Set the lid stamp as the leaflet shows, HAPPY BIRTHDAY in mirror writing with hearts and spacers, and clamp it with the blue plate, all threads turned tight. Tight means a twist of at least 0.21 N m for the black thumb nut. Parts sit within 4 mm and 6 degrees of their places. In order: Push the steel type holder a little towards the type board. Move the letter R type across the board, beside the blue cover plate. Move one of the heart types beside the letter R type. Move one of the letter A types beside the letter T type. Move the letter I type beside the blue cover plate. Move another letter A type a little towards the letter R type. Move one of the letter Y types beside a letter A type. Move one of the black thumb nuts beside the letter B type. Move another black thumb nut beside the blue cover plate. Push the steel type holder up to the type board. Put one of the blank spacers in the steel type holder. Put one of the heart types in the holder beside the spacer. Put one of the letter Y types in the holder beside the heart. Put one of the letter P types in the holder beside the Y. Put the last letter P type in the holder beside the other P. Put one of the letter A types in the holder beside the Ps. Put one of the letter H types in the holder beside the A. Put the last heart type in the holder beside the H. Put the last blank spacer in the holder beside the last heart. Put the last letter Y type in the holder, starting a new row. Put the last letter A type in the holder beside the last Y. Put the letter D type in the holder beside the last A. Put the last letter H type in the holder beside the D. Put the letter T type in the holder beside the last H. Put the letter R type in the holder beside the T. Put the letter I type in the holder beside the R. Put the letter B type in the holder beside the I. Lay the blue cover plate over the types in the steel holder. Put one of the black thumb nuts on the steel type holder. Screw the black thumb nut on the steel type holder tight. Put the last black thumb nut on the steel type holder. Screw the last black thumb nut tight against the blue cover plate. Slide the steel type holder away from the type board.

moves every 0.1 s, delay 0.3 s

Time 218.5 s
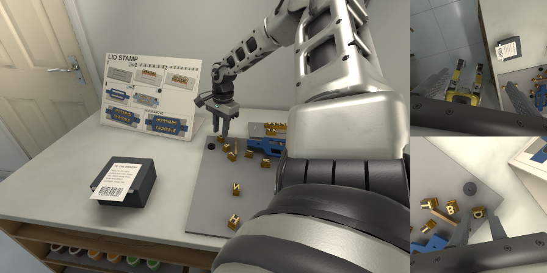C535 R510596386500600500434500575033e542499336 L428505288500600500558500581110e441475221 E445535

R502511499
R501513500
R500511500
R501506500
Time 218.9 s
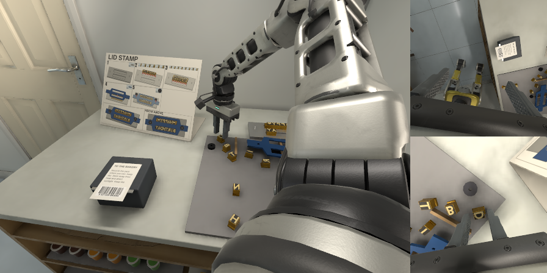C535 R511598386500600500434500575033e542500337 L428505288500600500558500581110e441475221 E445535

R500502500500500500479
hold
hold
hold
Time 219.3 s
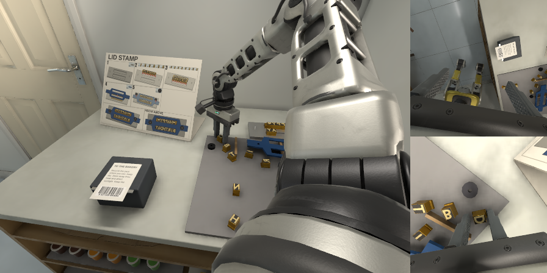C535 R511601386500600500434500575033e542502338 L428505288500600500558500581110e441475221 E445535

R500495501
R500487501
R501481500
R501478499500499500500
R506480501500493500500
